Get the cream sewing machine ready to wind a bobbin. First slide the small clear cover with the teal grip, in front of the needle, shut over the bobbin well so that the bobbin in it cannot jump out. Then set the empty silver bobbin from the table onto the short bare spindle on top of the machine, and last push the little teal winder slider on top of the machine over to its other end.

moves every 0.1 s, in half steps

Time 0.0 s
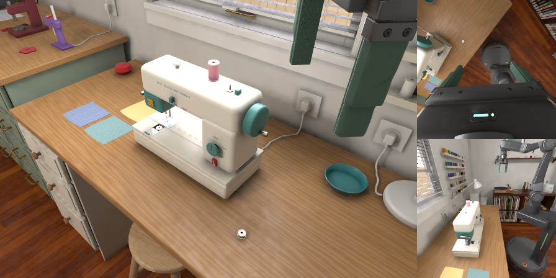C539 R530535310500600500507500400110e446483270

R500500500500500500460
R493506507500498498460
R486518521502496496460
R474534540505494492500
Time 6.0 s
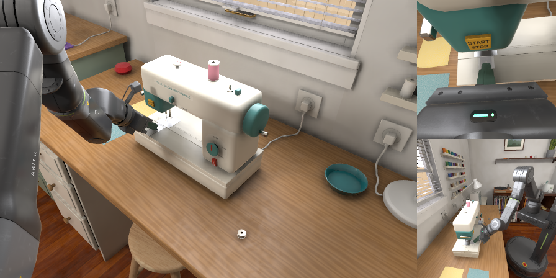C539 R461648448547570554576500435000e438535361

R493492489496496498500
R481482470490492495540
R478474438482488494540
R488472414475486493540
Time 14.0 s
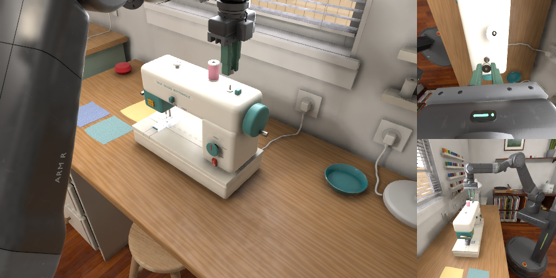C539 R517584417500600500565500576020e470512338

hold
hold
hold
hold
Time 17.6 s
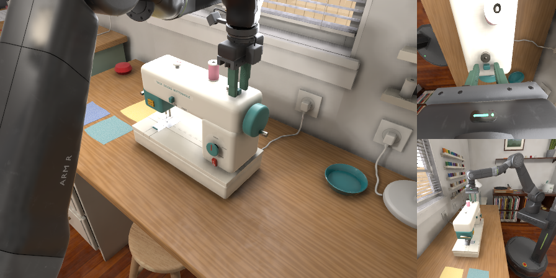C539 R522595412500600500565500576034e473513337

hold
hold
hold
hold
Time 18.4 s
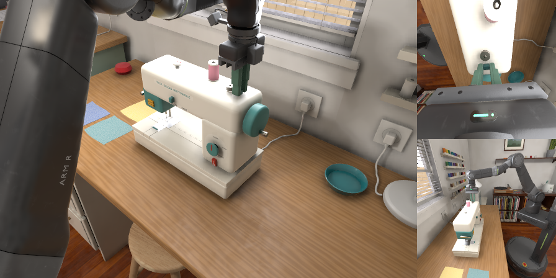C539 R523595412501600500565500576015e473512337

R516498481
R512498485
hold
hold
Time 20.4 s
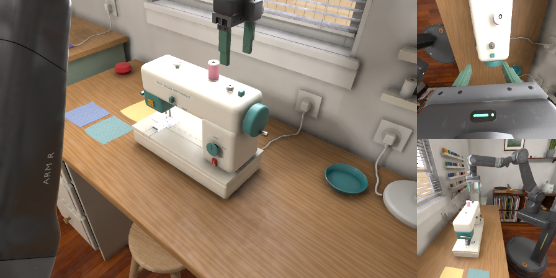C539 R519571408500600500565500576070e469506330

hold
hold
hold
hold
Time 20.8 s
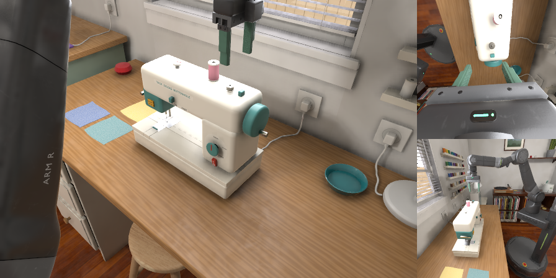C539 R520571408500600500565500576070e469506330

hold
hold
hold
hold
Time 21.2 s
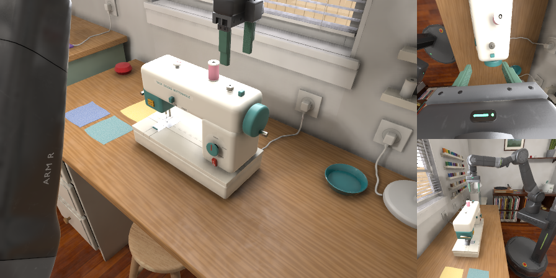C539 R520571408500600500565500576070e469506330

hold
hold
hold
hold
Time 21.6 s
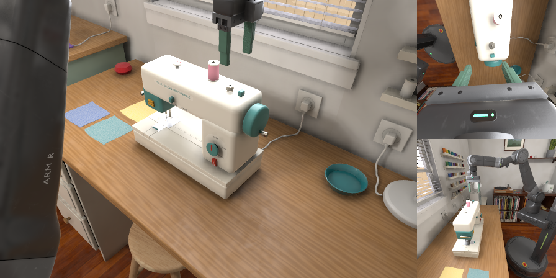C539 R520571408500600500565500576070e469506330

done
